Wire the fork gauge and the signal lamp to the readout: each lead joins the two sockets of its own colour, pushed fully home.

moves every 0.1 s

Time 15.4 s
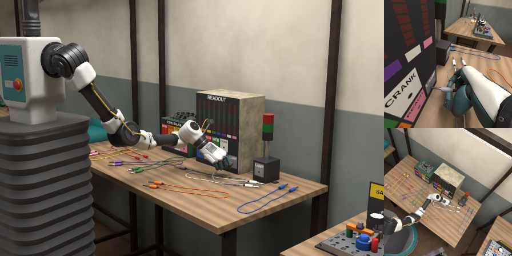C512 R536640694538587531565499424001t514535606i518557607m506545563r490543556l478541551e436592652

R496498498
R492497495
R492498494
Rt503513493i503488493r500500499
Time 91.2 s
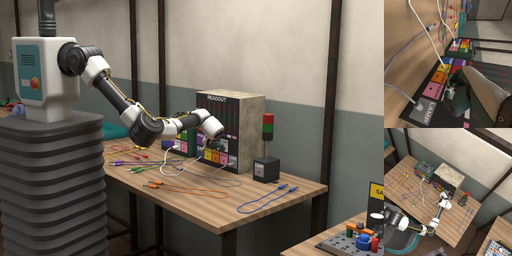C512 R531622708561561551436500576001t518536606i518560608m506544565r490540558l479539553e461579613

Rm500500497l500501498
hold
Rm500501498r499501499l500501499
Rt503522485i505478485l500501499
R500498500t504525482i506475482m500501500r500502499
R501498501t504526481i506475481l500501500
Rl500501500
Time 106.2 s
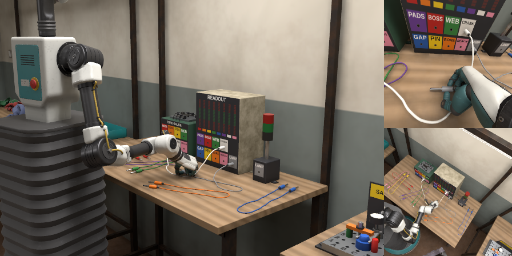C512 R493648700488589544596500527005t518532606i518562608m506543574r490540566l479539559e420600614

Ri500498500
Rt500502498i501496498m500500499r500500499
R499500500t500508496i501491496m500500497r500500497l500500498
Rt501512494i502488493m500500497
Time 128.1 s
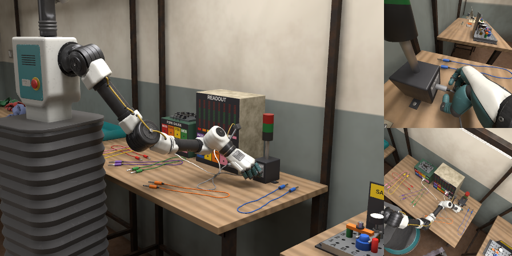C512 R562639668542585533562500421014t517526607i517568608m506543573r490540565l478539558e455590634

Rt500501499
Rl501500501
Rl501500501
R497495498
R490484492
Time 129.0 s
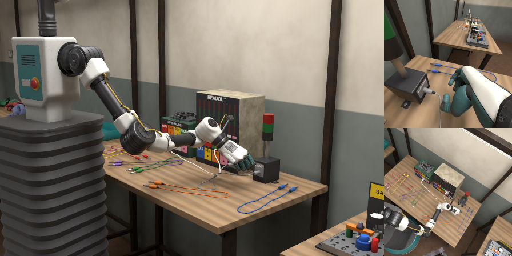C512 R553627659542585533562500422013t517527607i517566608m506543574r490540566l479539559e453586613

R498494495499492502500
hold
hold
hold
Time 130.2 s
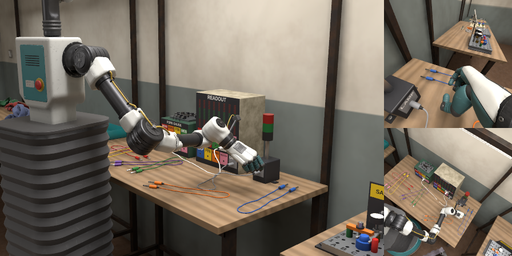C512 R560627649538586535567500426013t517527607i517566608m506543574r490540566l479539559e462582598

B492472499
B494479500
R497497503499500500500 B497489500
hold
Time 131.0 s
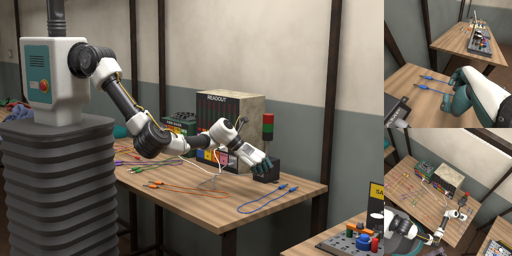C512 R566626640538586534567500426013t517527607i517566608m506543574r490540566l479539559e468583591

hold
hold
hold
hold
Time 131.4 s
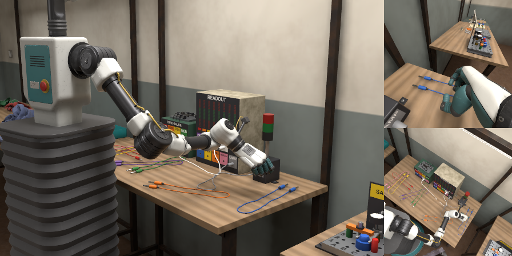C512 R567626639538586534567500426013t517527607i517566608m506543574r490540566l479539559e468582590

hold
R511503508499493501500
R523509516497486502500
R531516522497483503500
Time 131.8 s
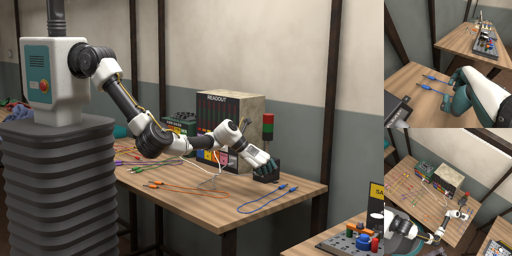C512 R569628641535587536572500430013t517527607i517566608m506543574r490540566l479539559e470584595

R531521522497485503500
R522519517498490501500
R512515511
R504508505
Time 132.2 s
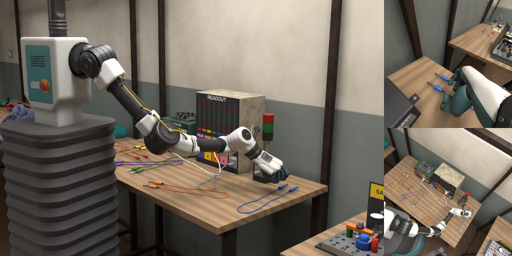C512 R581637649525589538583500445013t517527607i517566608m506543574r490540566l479539559e474585611

R500502501
hold
R499498500500500500500
hold
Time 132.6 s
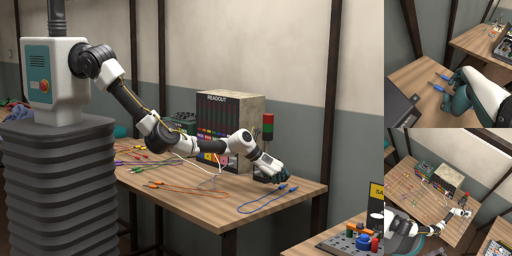C512 R581638649525589538583500445013t517527607i517566608m506543574r490540566l479539559e474585612

hold
R504506504500498500500
R510513507500496500500
R512517509500495500500
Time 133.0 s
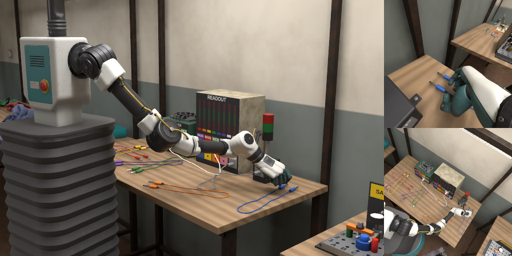C512 R583641651524589539585500447013t517527607i517566608m506543574r490540566l479539559e475585617

R511517508500495499500
R506515505
R501510502
R498504500
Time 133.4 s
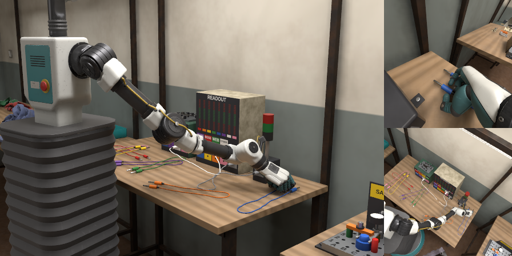C512 R587648653522589540587500451012t517527607i517566607m506543574r490540566l479539559e479581628

hold
hold
Rt499500500
Rt499504500i500495500
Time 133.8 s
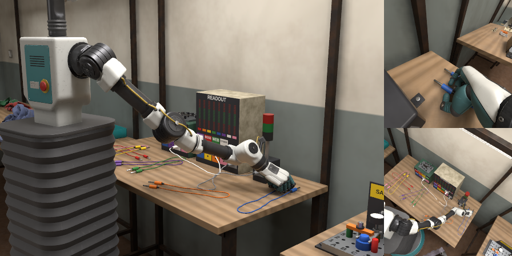C512 R587648653523589540587500451012t518528606i517566607m506543574r490540566l479539559e479581629

R497500499
R497500498t500504500i501495500
Ri501495500
Rt499502500
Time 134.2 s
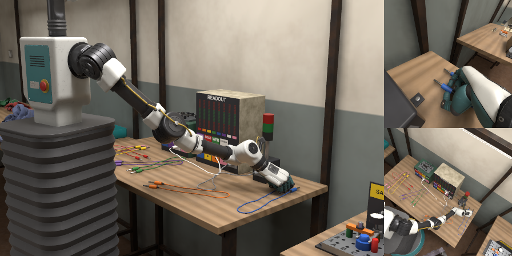C512 R587648653523589540587500451005t518532606i518560607m506543574r490540566l479539559e479581628

Rt499502500i500496500
Rt499501499i500498499
Rt500505497i501494497m500500497r500500497l500500498
Rt501510495i502491494
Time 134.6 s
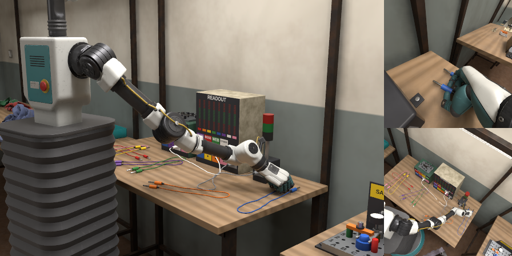C512 R587648653523589540587500451003t518533605i519558607m506543573r490540566l479539559e479581628

Ri502490495m500500497r500500497l501500497
Rt501511496i502489495m500500497r500500497
Rm500500497r500500497l501500498
Rm500500497r500500497l500500498
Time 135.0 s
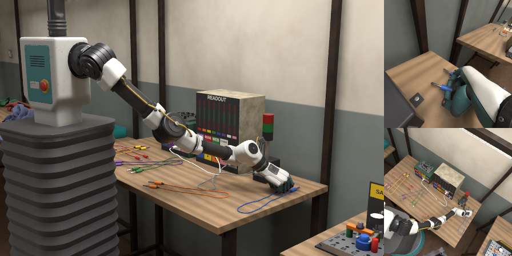C512 R587648653523589540587500451001t518535605i520558607m506543569r490540562l479540555e479581628

Ri500489494m500500497r500500497l500500498
R497495500t502513494i501486492m500500497l500500498
R494485499t502514493i502485491m500500497r500501497l500501498
R489475499500501500500t502513494i503486492m500500497l500501498
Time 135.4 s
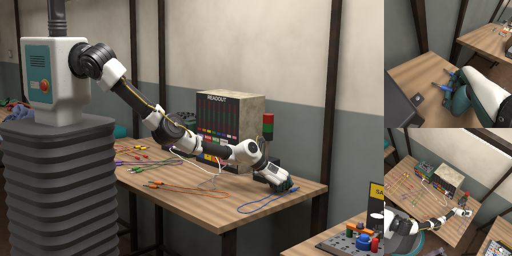C512 R586647653523589540587500451001t517535605i519557608m507543565r490540558l479540553e478583625

R480471500t502508497i502490495m500501498
R472472500500502500500i501491495r499501499l500501499
R465474500500502500500t502510495i502489493m500501499
R458475501501503500500t502512494i502487492r500501499
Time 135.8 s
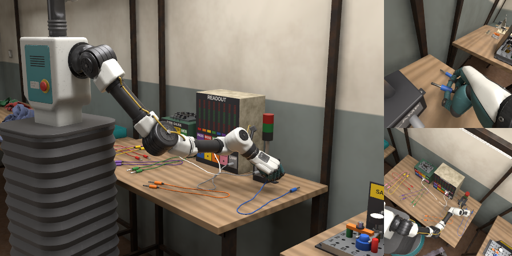C512 R578637653524589539586499449001t518534606i519557608m507544563r490541557l478541551e471587608

R453477501501503500500t503514493i502485491r500502499
R449476500501503500500t503516492i502484489
R448475500501503500500
R453478501501503500500
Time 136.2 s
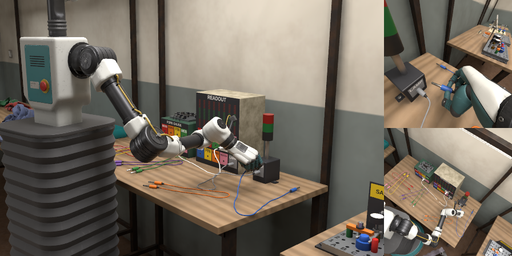C512 R558627653526588539583499445001t518535606i518557608m506545562r490543556l478541551e464586591

R462482501500503500500
R473487501500502500500
R482491502
hold
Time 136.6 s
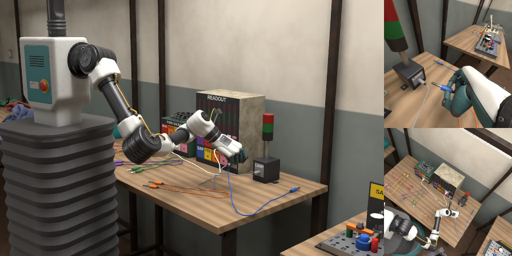C512 R543621653528588538581499442001t518535606i518557608m506545562r490543556l478541551e460585585

R498498501t502511495i502488493
Rt502506498i502492496l500501499
Ri499492495
Rt502507497i496492494
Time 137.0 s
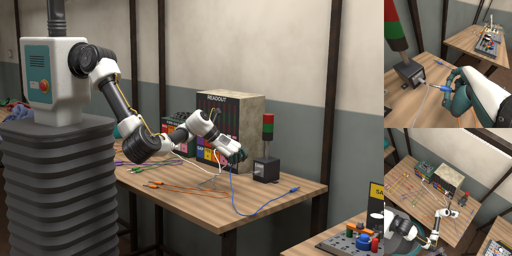C512 R543620653528588538581500442002t518534606i521557608m506545562r490543556l478542550e460585585

Ri499492495
R499499502
hold
hold
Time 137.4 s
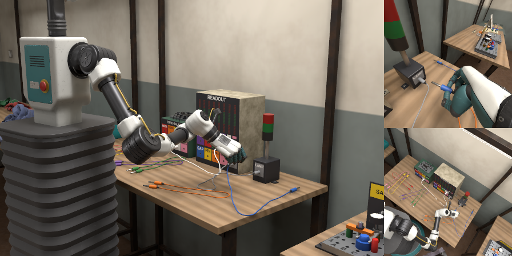C512 R542621653528588538581500442002t518534606i518557608m506545562r490543556l478542550e460585585

hold
B500501500
B500508500
B501520500
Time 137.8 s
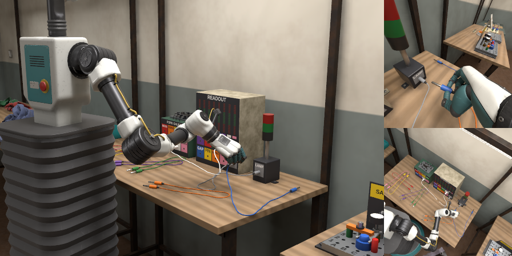C512 R542621654527588539581500442002t518534606i518557608m506545562r490543556l478542550e459585586

B501533500
B502544501
B502553501
B502560501
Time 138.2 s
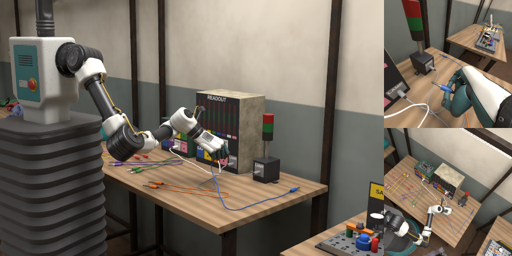C512 R525620667528588539582500442002t518534606i518557608m506545562r490543556l478542550e444586597

B502564501
B503565501
B503563501
B502560500
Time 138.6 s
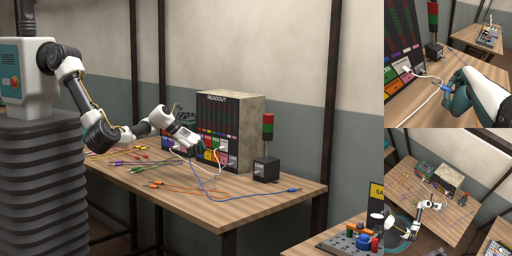C512 R504620685528588538582500442002t518534606i518557608m506545562r490543556l478542550e424585614

B502554500
B502545501
B501534501
R502500500 B500522500
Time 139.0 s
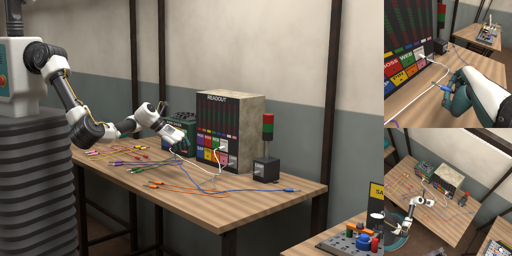C512 R489620696528588538582499442002t518534606i518557608m506545562r490543556l478542550e408585626

B500510500
hold
hold
hold
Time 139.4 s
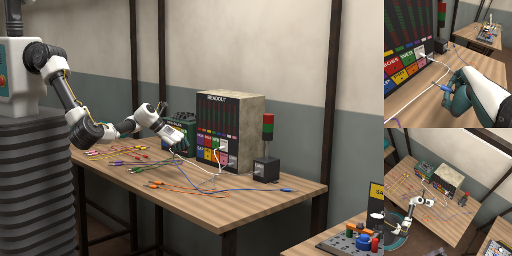C512 R489621696527588539582500442002t518534606i518557608m506545562r490543556l478542550e406585628

hold
hold
hold
hold
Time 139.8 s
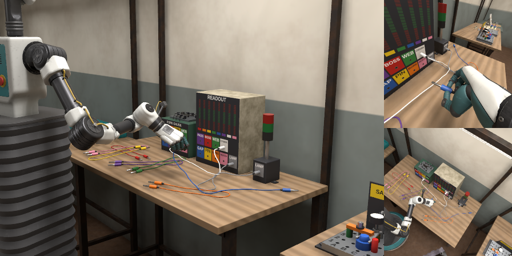C512 R488620697528588539582500442002t518534606i518557608m506545562r490543556l478542550e406586628

hold
R501503513500504500500
R501508528501508500500
R500514545501512499500t502508496i502491495l500499501
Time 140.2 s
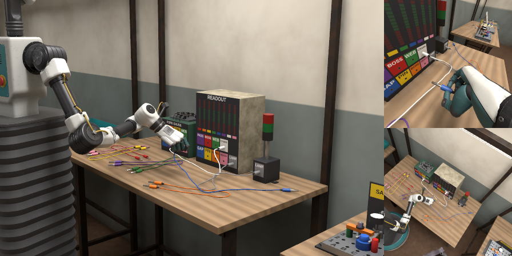C512 R489622701529588538578500438002t518534606i518557608m506545562r490543556l478542550e403593639

R502518554500514499500t502508497i502492496
R506524556500513499500i502491495
R512529550500510499500i501492495
R516532537501506500500t502509496i501490494
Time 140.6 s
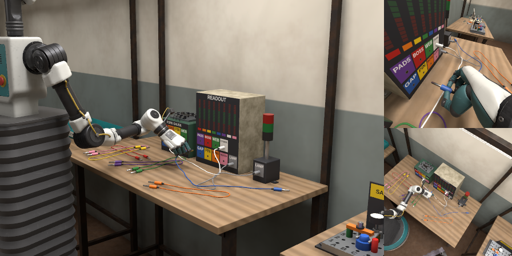C512 R493634726537587532565500424002t519534606i519557608m506545562r490543556l478542551e397599674

R519528525501503500500t502511495i502489493
R517519514t502513494i503488492
R512509509t502514493i503486491
R506502504t502516492i503485490
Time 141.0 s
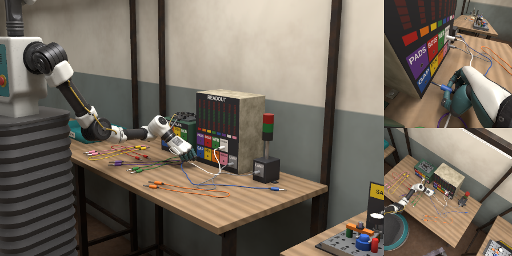C512 R500642732537587532564500423001t519534606i518557608m506545562r490543556l478542551e402595686

R502499502t502511495i503488493
Rt501507498i501492496l501501499
Ri502492495
Rt501507497
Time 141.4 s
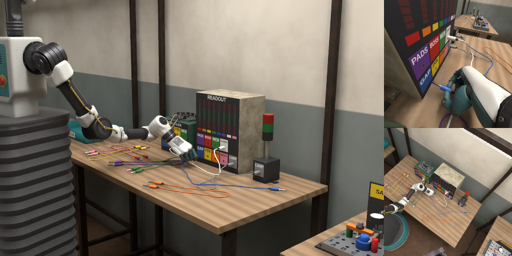C512 R500642732537587532564500423002t519534607i519557608m506545562r490543556l478542550e403594687

hold
hold
hold
hold
R498498498
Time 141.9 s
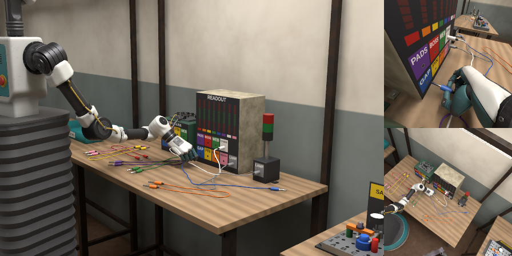C512 R500642732537587532564500423002t519534607i519557608m506545562r490543556l478542550e403594687

hold
hold
R499497500
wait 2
R499498502
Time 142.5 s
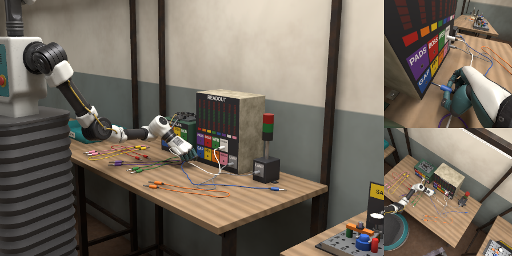C512 R500642732537587532564500423002t519534606i519557608m506545562r490543556l478542550e402594686

R500497505
R500497506
R500498506
R501498505
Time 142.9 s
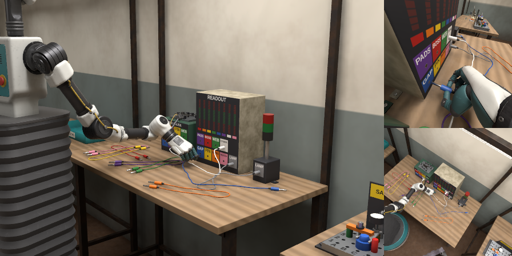C512 R501642734537587532564500423002t519534606i519557608m507545562r490543556l478542550e403593689

R502497503
R500495502500500499500t502508497i501491495l500499501
R500494503t502510496i501490494
R499494504t503512495i502488493
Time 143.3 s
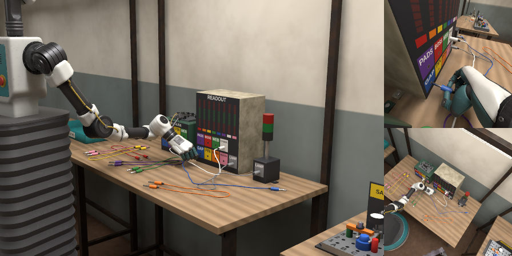C512 R501641735538587531564500423002t518534606i518557608m506545562r490543556l478542551e403593690

R499493504t503514494i503487492
R499493504t503515492i503485490
R500494503t502516491i503483488
R502495502
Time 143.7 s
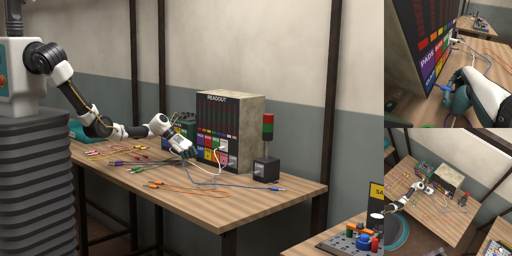C512 R501640735538587531564500423001t519535606i519557608m506545562r490543556l478541551e403593690

R499498501500500500500t502515492
R497499500t502513494i503485490
hold
Ri503486490
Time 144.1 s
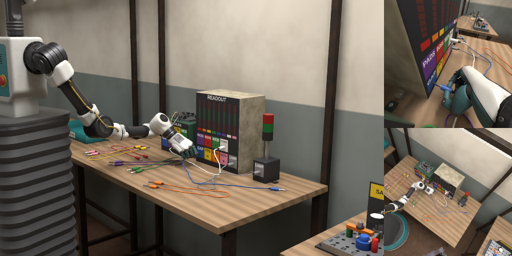C512 R501639736538587531564500423001t519535606i518557608m506545562r490543556l478541551e403593690

hold
hold
Rt501511495i503487492l500501499
R501497500500499500500t501506498i502491495m500501499r500501499
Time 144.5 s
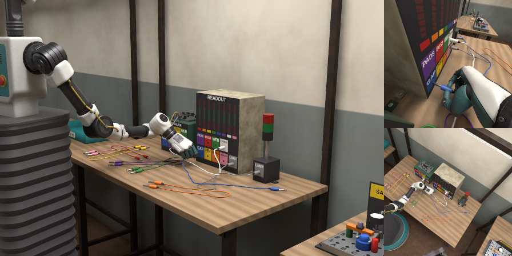C512 R501639736538587531564500423001t519535606i518557608m506545562r490543556l478542551e403593690

R503497500i502492495
R505497500
R504498500m500500501
hold
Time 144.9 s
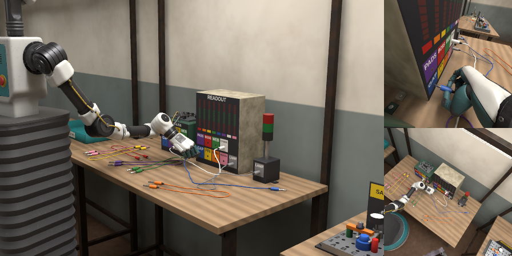C512 R503639736537587531565500424003t519534607i519557608m506546562r490544555l478542550e405592691

hold
hold
Rt502511495i502488492m500499500r500499501l501499501
R500498501501501499500t502513494i502487491
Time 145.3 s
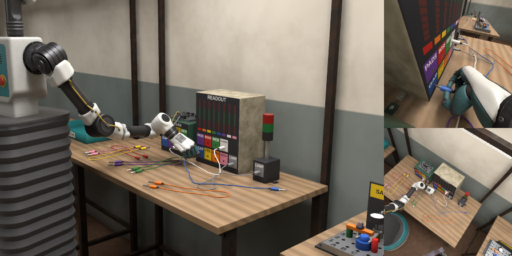C512 R503639736537587532565500424002t519534606i518557608m506545563r490543556l478542551e405592691

R502498503t502514494
R503497506501502498500t503516492i504484490
R505497508502503497500t503515493i503485491
R506498509502504497500t504518491i504483489
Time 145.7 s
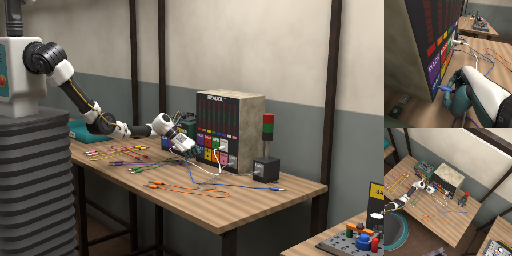C512 R505639738541585532562500421001t518534606i518557608m506545563r490543556l478541551e406590693

R507497509502504497500t504520489i505481486
R508497510t505523487i505479484
R510497512502501499500t506525484i506477481
R510497511t506527482i506475479
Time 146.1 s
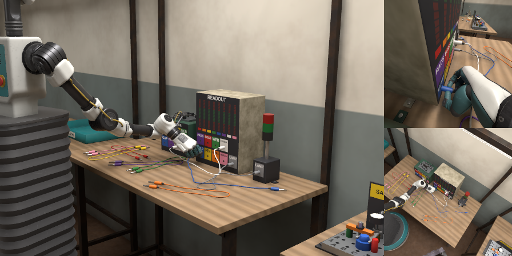C512 R507639740544584532559500419001t516535606i518557608m506545563r490543556l478541551e408587697

R509497511
R509497511t505527482i506475480
R510497512
hold
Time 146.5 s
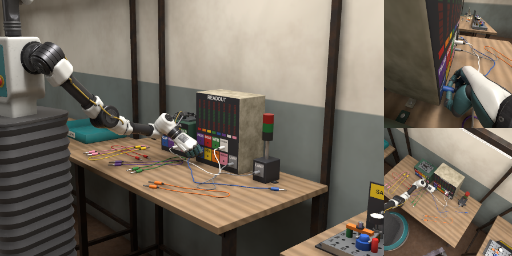C512 R508639741544584532559500419000t513536604i518558608m506545563r490543556l478541551e409585700

hold
R508497509
hold
R505497506t508522486i506476482m500500501
R501497501t507511495i503487491m500499505r500499504l501499503
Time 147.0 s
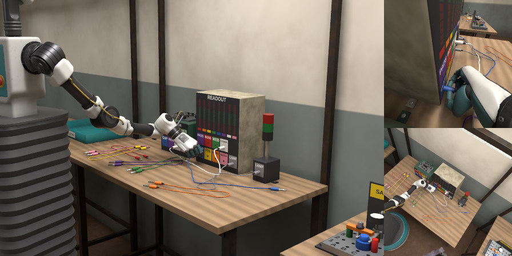C512 R508639741544584532559500419000t513536604i518558608m506545563r490543556l478541551e409585700

R499497499t505497501i500502498m500498508r500498508l501498507
Rt504492503i499508500m500500506r500499506
Rt504490504i499509501m500500504l500499503
Rt502493501m500500503r500500503l500500502
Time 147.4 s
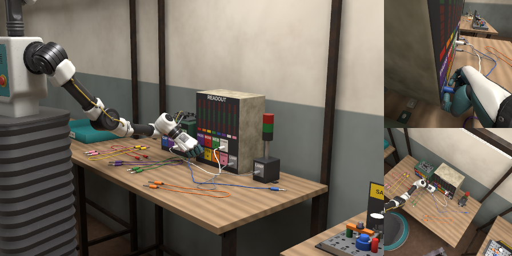C512 R508639741544584533559500419010t517529607i518565608m507543570r490541563l479539557e408587698

Rt500498499i500502500m500500503l500500502
Rt499501499i500499500m500500504
Rm499501504r500499501
R495494497m499501505r500499501
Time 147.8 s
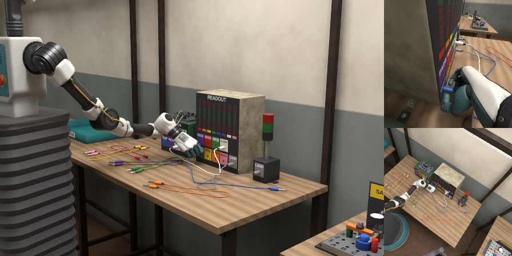C512 R508638741544584532559500419012t517527607i517566608m506543573r490541566l479539559e408587698

R489484491
R482475484m500500501
R475469479m500500499
R470470474498498502500
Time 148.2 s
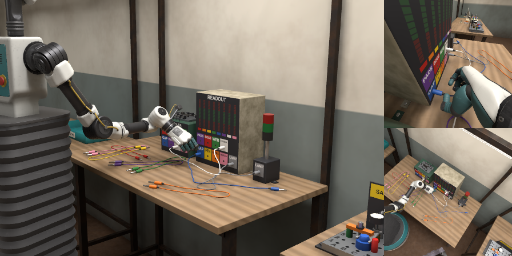C512 R502630735544584533559500419012t517528607i517566608m506543576r490540566l479539559e403594689

R471479466492492509500m500500499
R474489459485485516500
R479497459481480519500
R483501461478479520500
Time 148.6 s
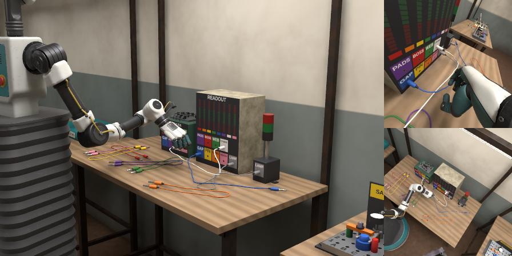C512 R490625719522595523573499432012t517528607i517566608m506543575r490540566l479539559e402598673

R484503462475479519500
R484503463474479517500
R484504463473479515500
R485503463473479512500
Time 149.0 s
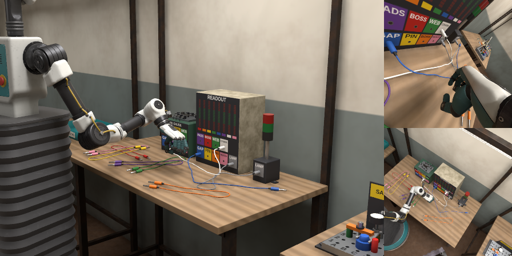C512 R483628702495599489591499458012t517528607i517566608m506543575r490540566l479539559e404597664

R484504463472479510500
R484504465472480508500
R486503470475483506500
R488502474479485503500
